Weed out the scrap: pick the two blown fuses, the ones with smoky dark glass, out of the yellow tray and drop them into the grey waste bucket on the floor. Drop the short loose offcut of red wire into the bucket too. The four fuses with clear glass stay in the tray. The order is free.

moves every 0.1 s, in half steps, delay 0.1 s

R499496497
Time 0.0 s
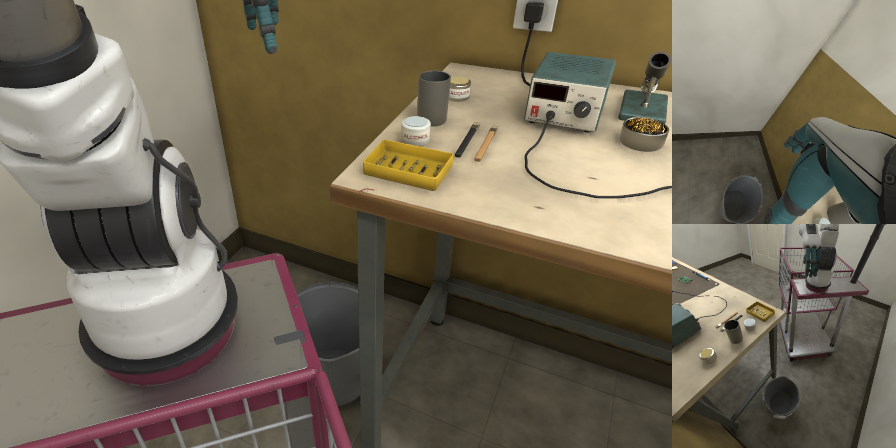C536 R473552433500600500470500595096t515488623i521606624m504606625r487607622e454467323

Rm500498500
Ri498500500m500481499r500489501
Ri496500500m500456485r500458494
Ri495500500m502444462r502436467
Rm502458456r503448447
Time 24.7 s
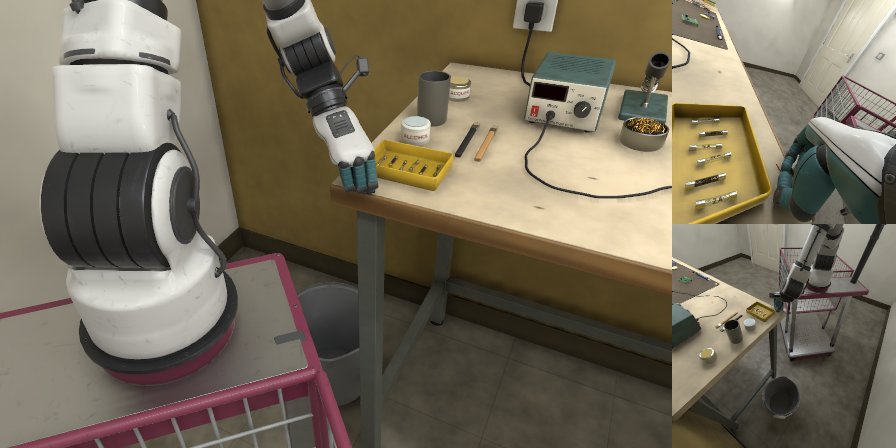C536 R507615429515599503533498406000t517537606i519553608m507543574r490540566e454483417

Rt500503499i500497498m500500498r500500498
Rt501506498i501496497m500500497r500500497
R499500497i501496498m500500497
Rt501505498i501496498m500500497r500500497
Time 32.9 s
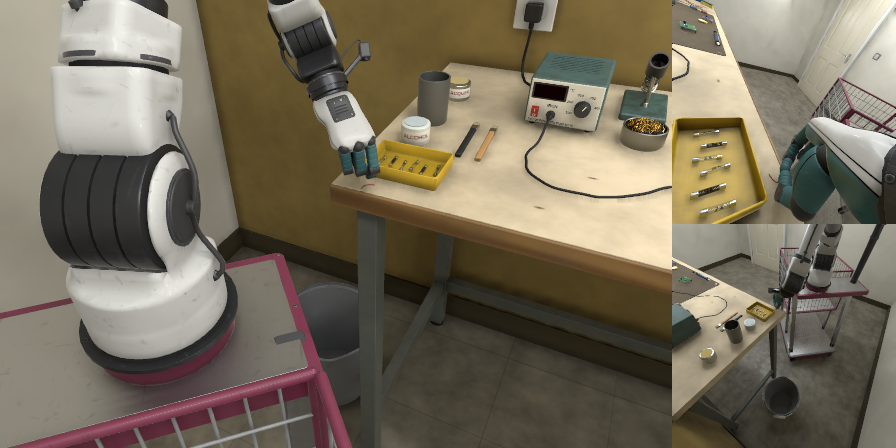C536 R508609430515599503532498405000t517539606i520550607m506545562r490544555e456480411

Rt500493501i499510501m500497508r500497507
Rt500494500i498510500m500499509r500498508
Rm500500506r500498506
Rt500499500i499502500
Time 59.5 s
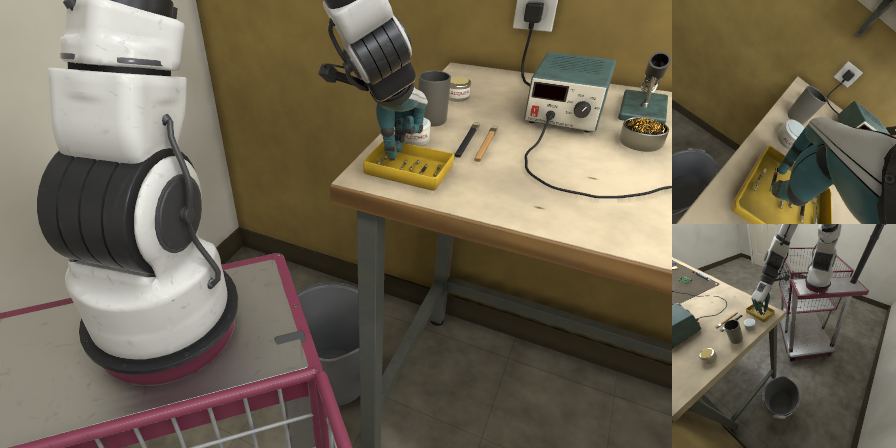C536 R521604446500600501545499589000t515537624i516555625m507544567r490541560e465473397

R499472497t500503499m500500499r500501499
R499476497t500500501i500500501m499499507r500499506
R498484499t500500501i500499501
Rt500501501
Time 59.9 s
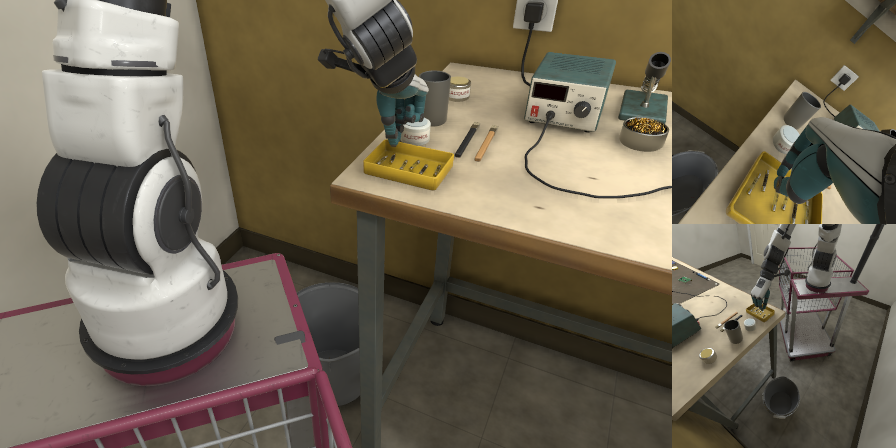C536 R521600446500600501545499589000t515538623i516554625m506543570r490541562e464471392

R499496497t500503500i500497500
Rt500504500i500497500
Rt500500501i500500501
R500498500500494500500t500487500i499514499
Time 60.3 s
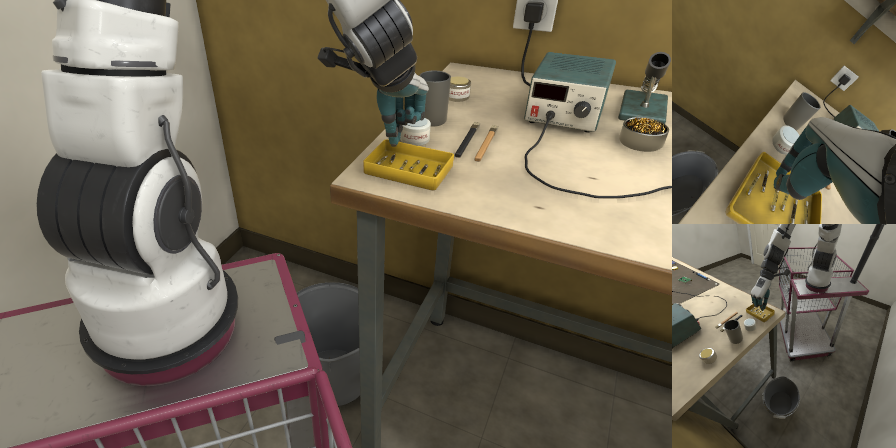C536 R521600446500600501545499589000t515540625i516553626m506543574r490540566e464471392

R501498503500486500500i498517500
R502496504501480498500i499512499
R502496504501478498500t500495500
R501496503500486500500
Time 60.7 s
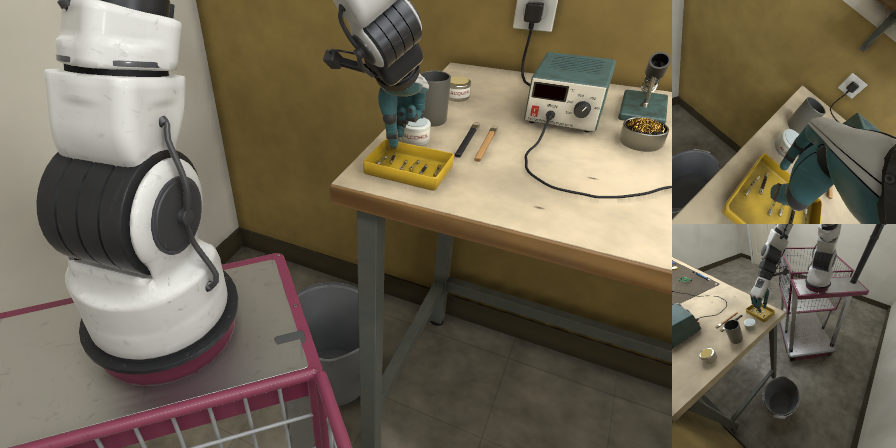C536 R522600448501600501533499595013t515527624i515566625m506544574r490540566e466472393

Ri500501500
R499496497502498501500
R499498497
R499498497500500500500
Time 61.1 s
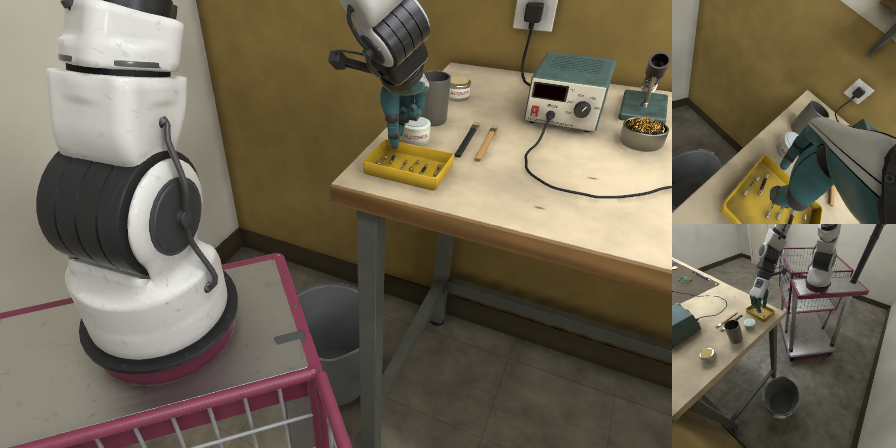C536 R522600448500600502530498595014t515526625i516567625m506544574r490540566e467472393

hold
hold
R497500498
R496504500
R492510502
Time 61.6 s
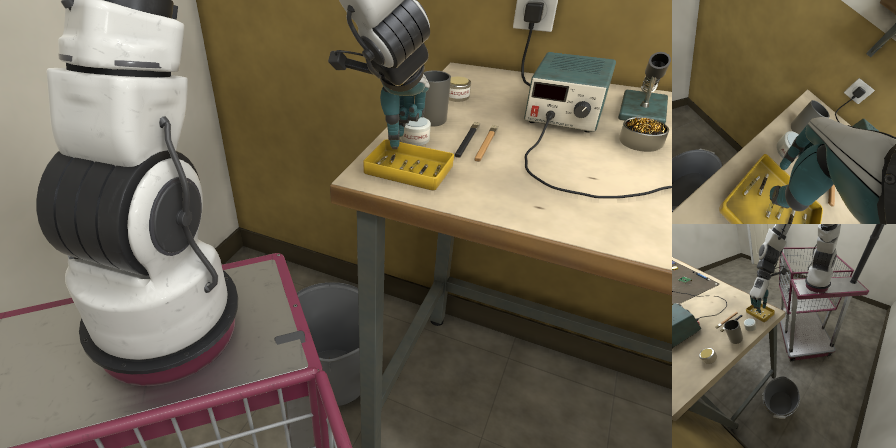C536 R522601448500600501530499595014t515526625i516567625m506544574r490540566e467472394

R490516501
R493522500
R496524500
R497520498
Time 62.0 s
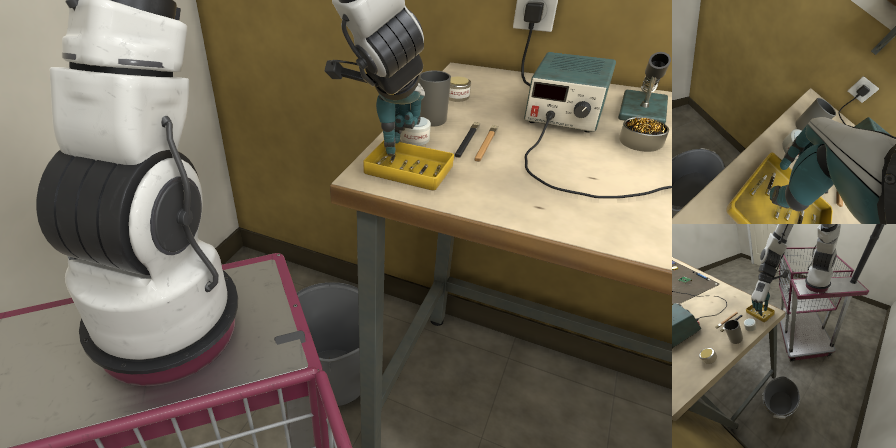C536 R521605449500600501530499595014t515526625i516567625m506544574r490540566e468474397

R499512497
R499504497
hold
hold
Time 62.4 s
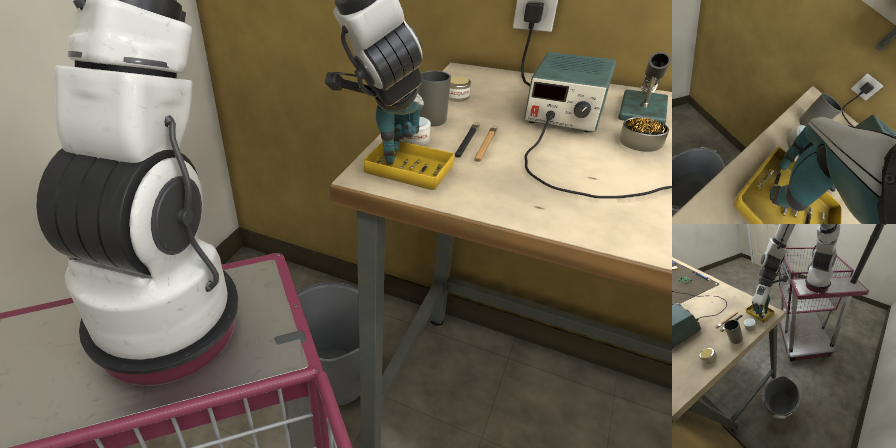C536 R520608449500600501530499595014t515526625i516567625m506544574r490540566e469476401

hold
Rt500506500i500495500
R498496499
Rt500506500i500495500
Rt500505500i500495500
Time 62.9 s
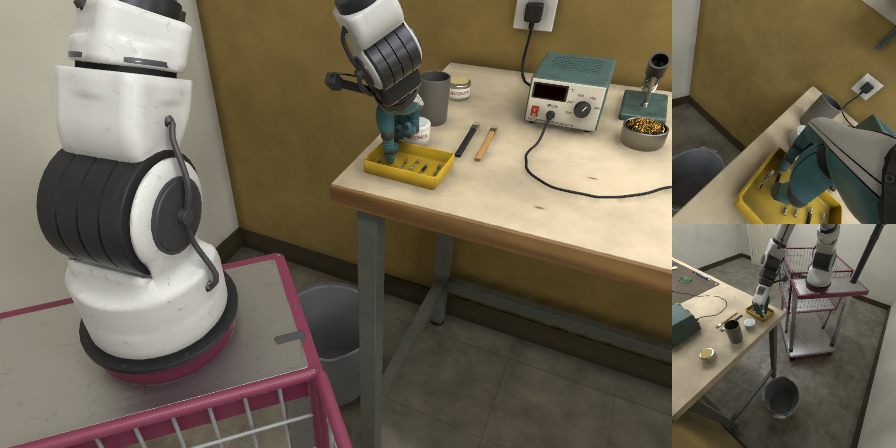C536 R520608449500600501530499595007t515531625i516563626m506543574r490540566e469476401

Rt500505500i500495500
Rt500501500i500498500
Rt501505498i501495498m500500499r500500499
Rt501506498i501494498m500500497r500500497
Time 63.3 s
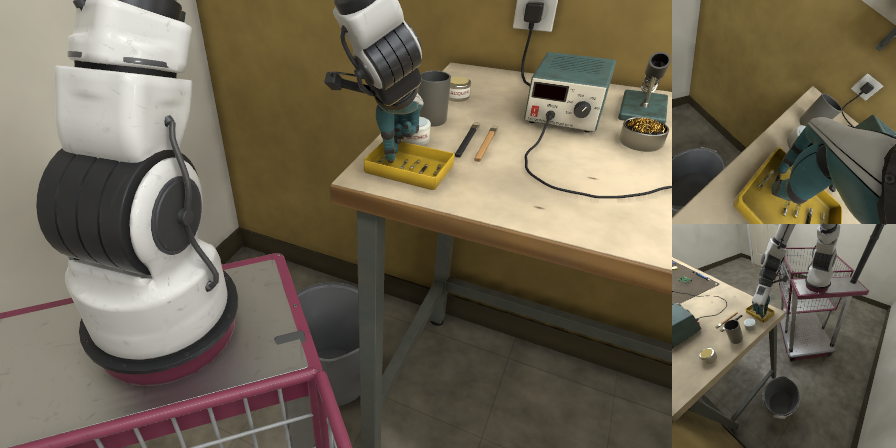C536 R520608449500600501530499595004t515533625i515561626m506543574r490540566e469476401

hold
Rm500500497r500500497
Rm500500497r500500497
Rm500500497
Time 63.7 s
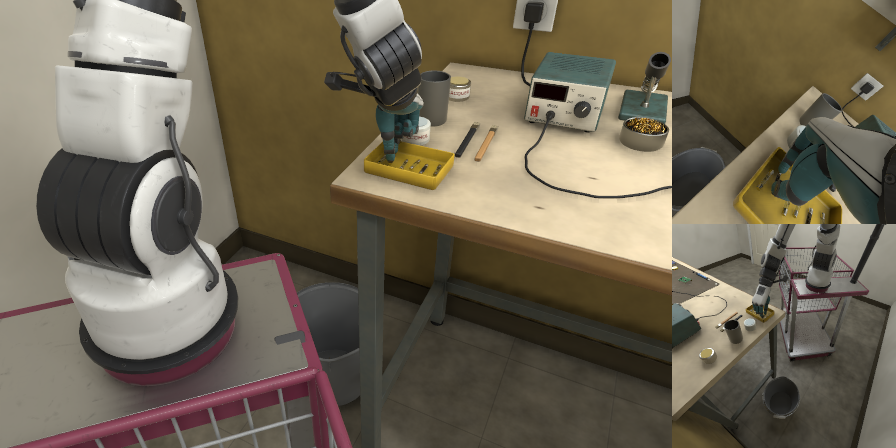C536 R520608449500600501530499595005t515533625i516561626m506544571r490540562e469476401

hold
Rm500500497r500501499
R499494497
R499490497
R499484497
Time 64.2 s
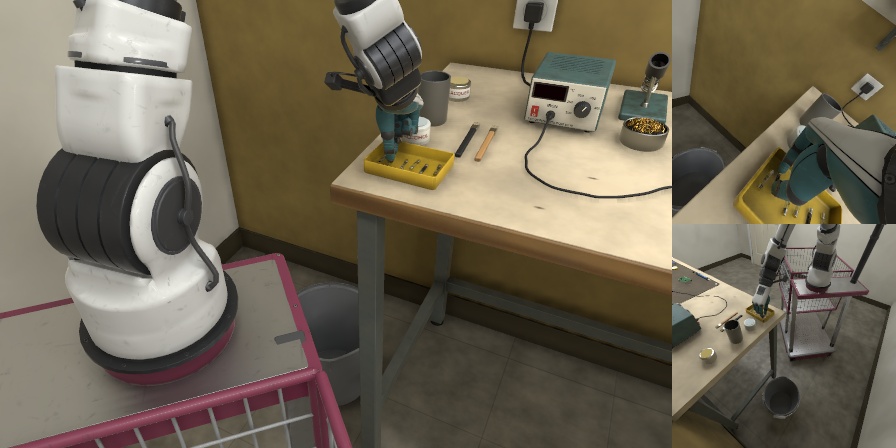C536 R520608449500600501530499595005t515533625i516561626m506544567r490541560e468476400

R499478497
R499472497
R499470497
R498472499
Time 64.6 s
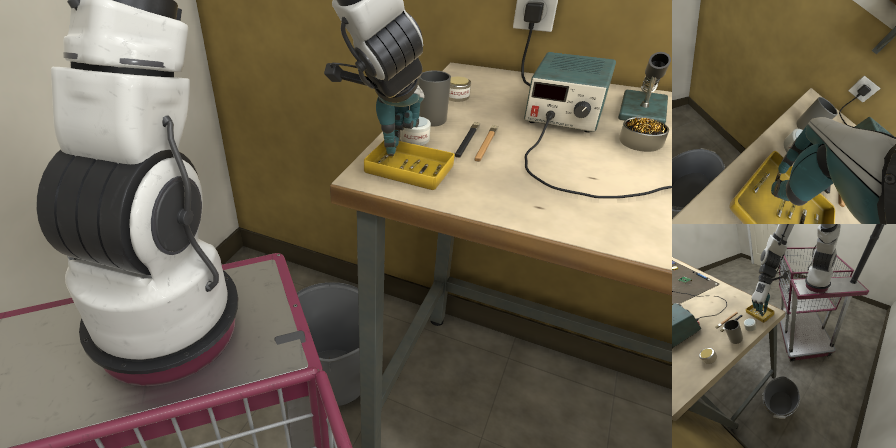C536 R521604449500600501530499595005t515533625i516561626m506544567r490541560e467474397

R498476499
R498482499
R499486497
hold
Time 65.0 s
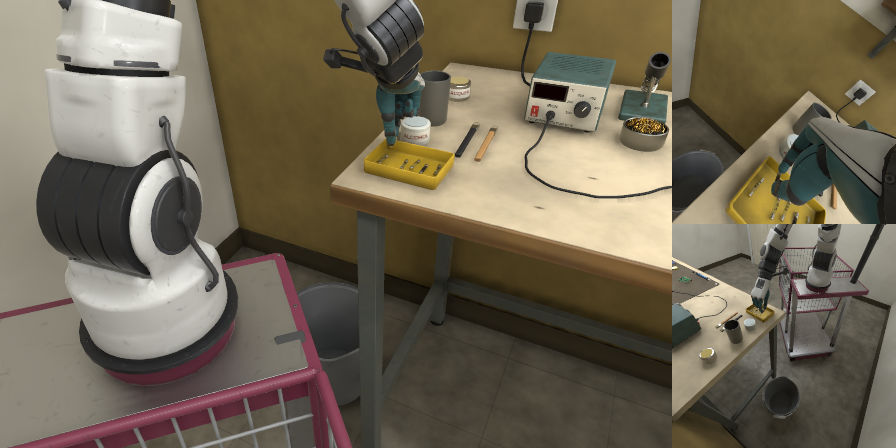C536 R521599449500600501530499595005t515533625i516561626m506544567r490541560e466471392

hold
hold
R497496498
R497494498
R499490497
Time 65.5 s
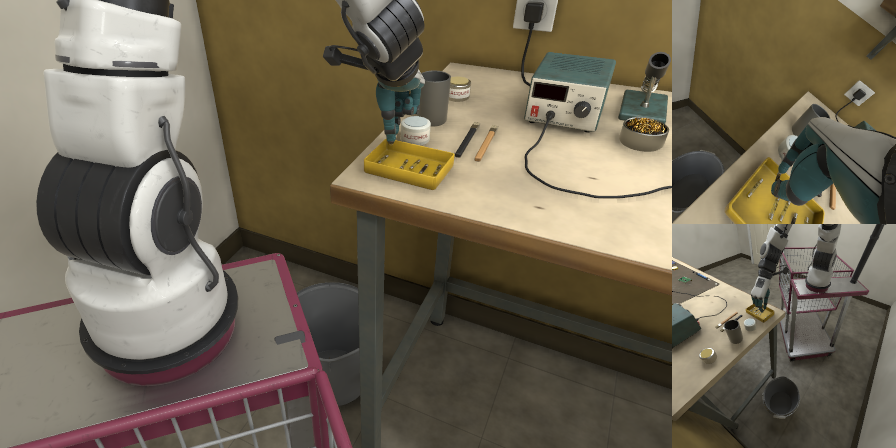C536 R520599449500600501530499595005t515533625i516561626m506544567r490541560e466471392

R499486497
R498478499
R498470499
R497464501
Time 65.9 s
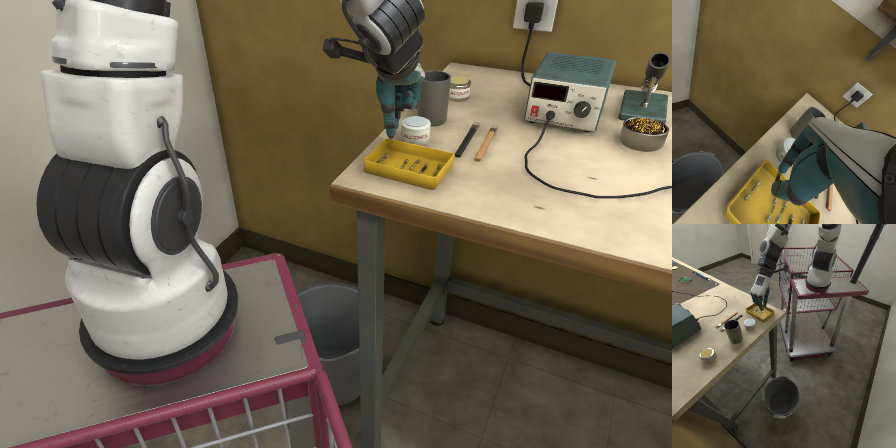C536 R520596449500600501530499595005t515533625i516561626m506544567r490541560e465470390

R493458503
R490454505
R486454510
R483460516501502498500
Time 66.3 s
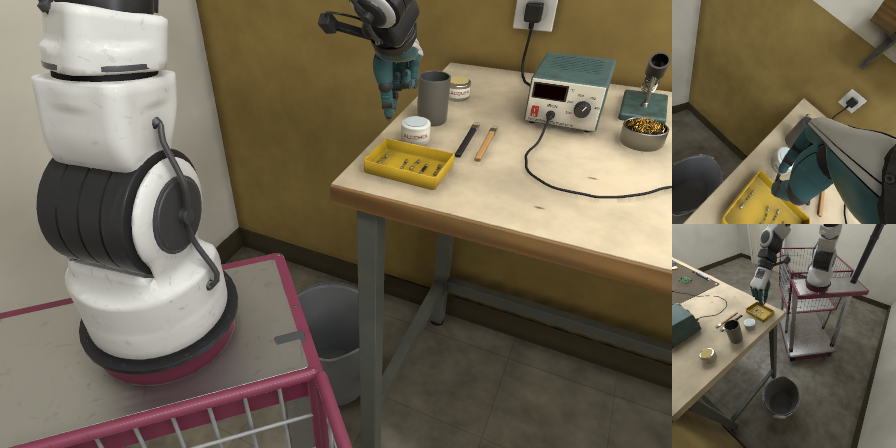C536 R519587450500600501530499595005t515533625i516561626m506544567r490541560e461468383

R477462521
R473468525500502500500
R469474530
R462482538500504500500
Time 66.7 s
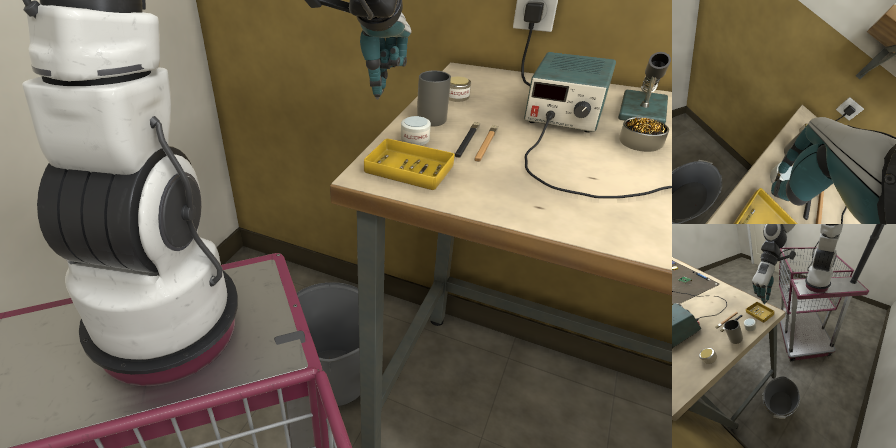C536 R514580456501600501532499595005t515533625i516561626m506544567r490541560e457466378

R458488542500506500500
R453490549500504500500
R449492551500504500500
R445496555500506500500
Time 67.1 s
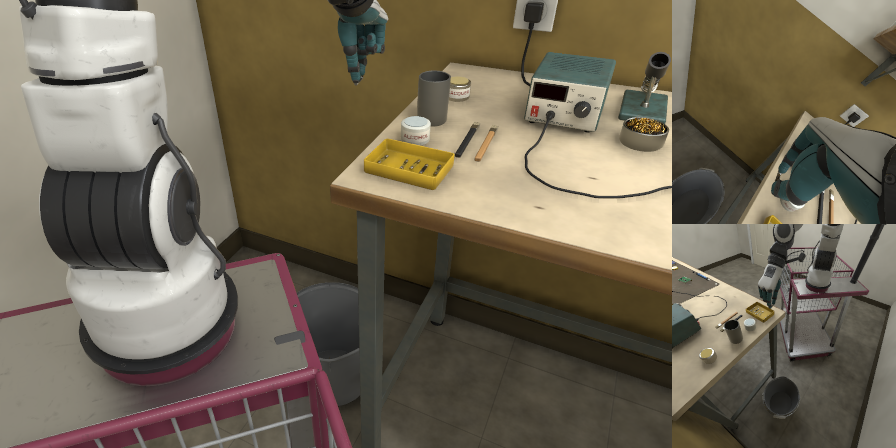C536 R505578466501600501535499594005t515533625i516561626m506544567r490541560e454466379

R447496554503508499500
R444496557503506499500
R444496557500506500500
R445498555500506500500
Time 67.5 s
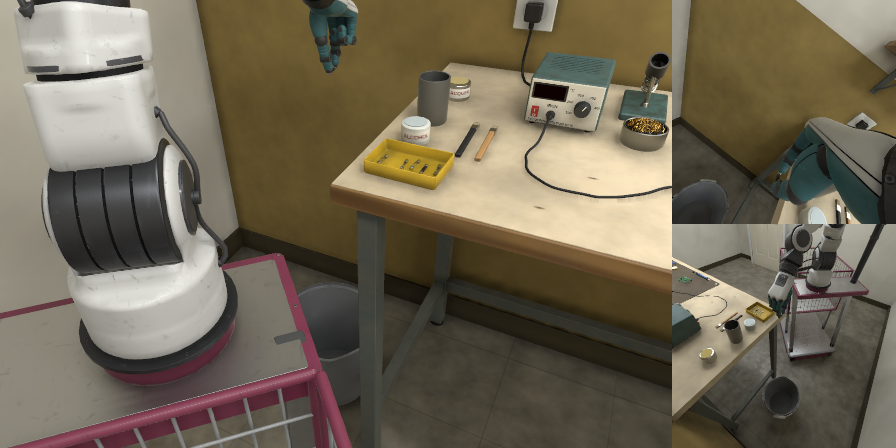C536 R494578479501600501539498592005t515533625i516561626m506544567r490541560e447468386

R445498555500506500500
R447502554500506500500
R447506554501506498500
R452514550503506499500
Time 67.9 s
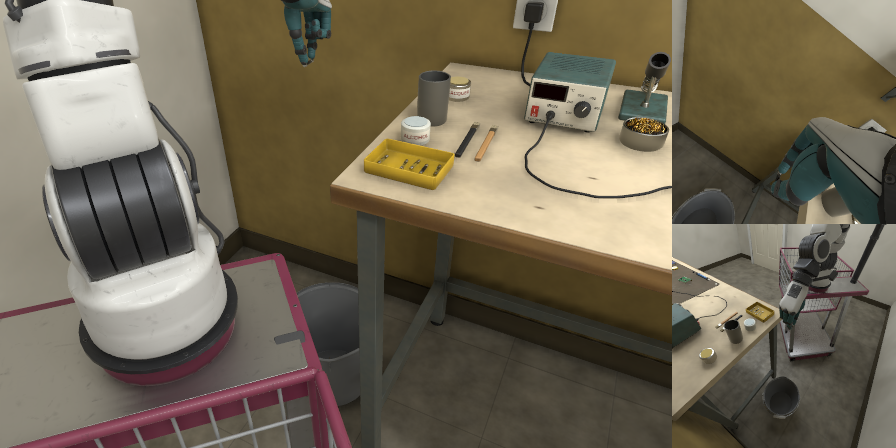C536 R482579492501600500544499590005t515533625i516561626m506544567r490541560e434472396

R455518545502506501500
R461524540500506500500
R464530534501506498500
R470536529
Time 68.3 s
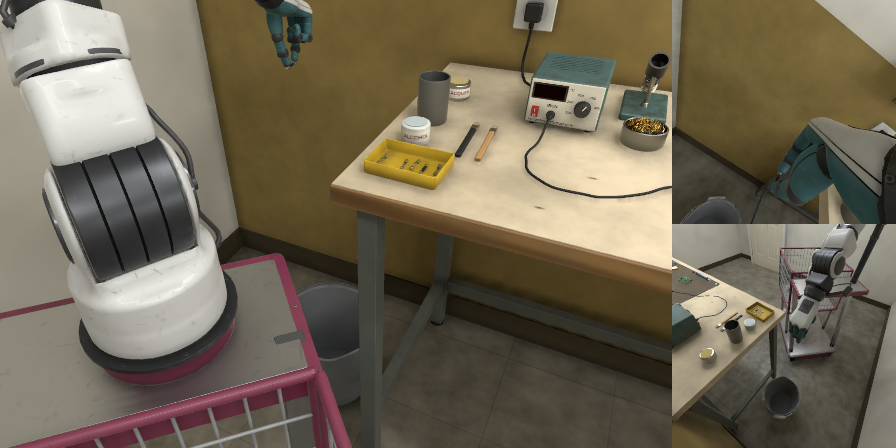C536 R473586503501600501548499588005t515533625i516561626m506544567r490541560e421481408

R475544525500504500500
R481550519500506500500
R484556514500506500500
R491562511
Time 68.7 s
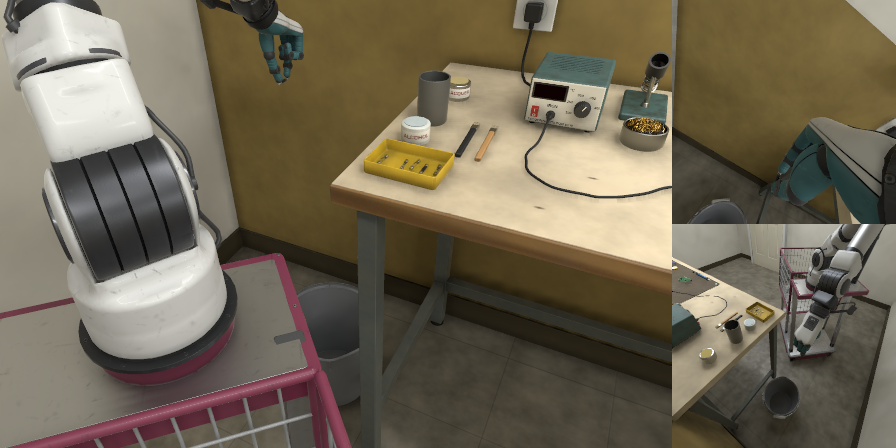C536 R469596507502600500551499586005t515533625i516561626m506544567r490541560e418486414

R493566507502504501500
R499570502
R501572498501502498500
R502574497501502498500
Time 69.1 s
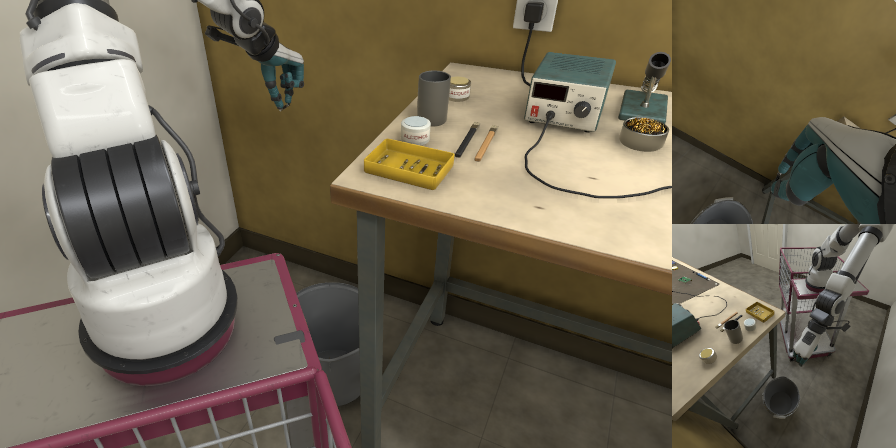C536 R468613509502600501553498585005t515533625i516561626m506544567r490541560e424493425

R501576494
R506574494e571528542
R505574496e568534542
R505574496
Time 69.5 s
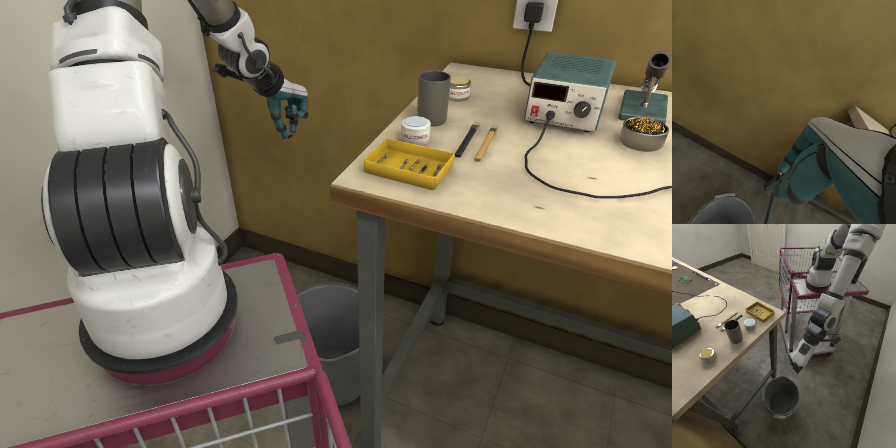C536 R469631509502600501554498584005t515533625i516561626m506544567r490541560e437499434

R503576495
R503574495
R505574496
R506576494
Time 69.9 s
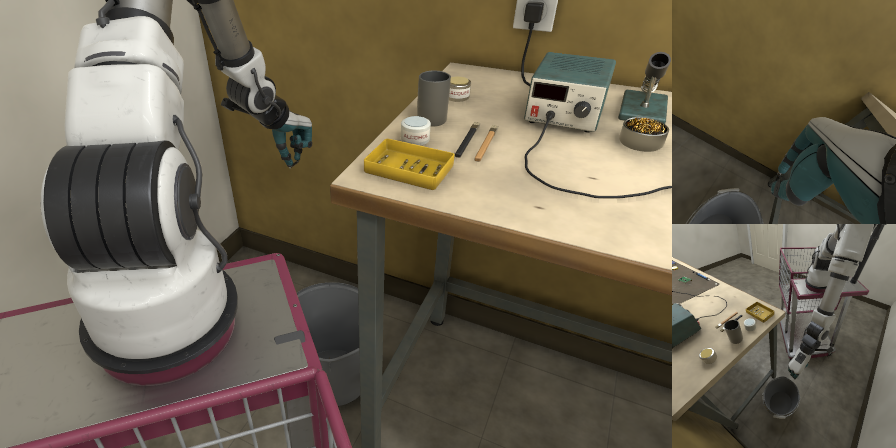C536 R470648508502600501554498584005t515533625i516561626m506544567r490541560e446510443

R506574494
R505574496
R505576496
R506576494e531568529
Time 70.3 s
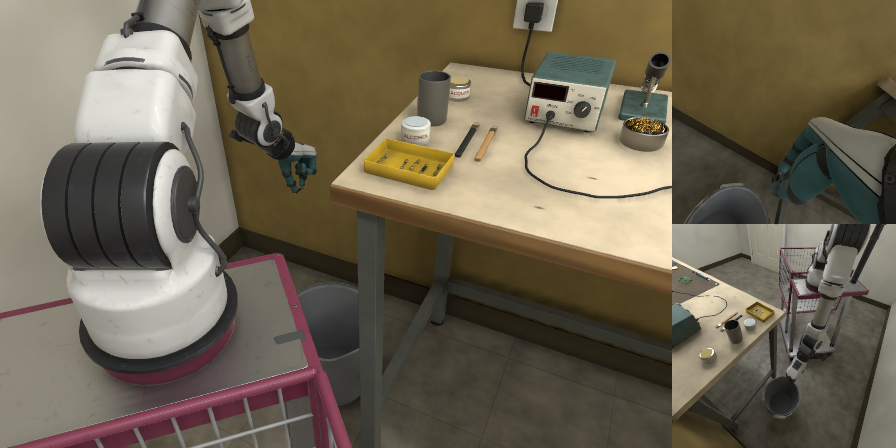C536 R472666507502600501554498584005t515533625i516561626m506544567r490541560e452524450

R503572495
R506576494
R505574496502500501500
R505574496
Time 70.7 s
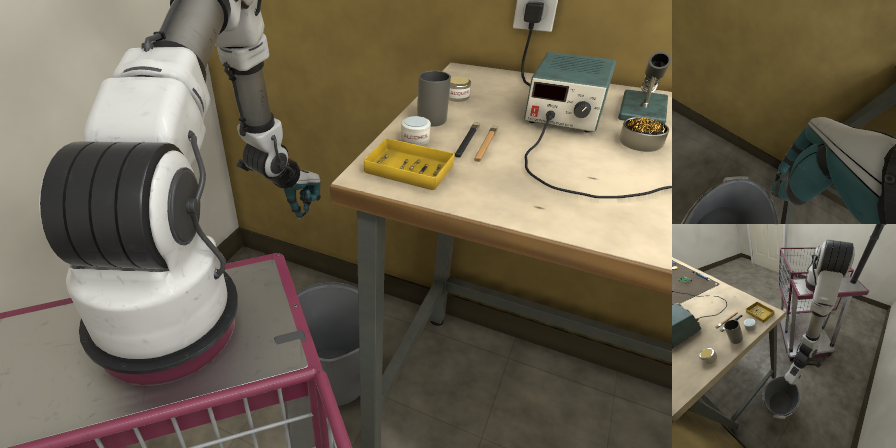C536 R473683507501600501554499584005t515533625i516561626m506544567r490541560e457540456

R505572496
R503574495
R505570496
R505566496
